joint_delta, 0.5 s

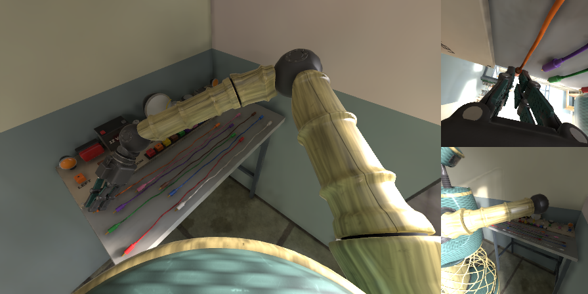R joints 101 -1 71 105 -28 -37 104, 368 385 42, -63 49 -60, -61 -79 -1, 11. Torso joints 569. Base. Camera 130 3 566, 68 2 -74, 3 -100 0

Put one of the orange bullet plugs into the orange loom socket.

R613464541460470365474489
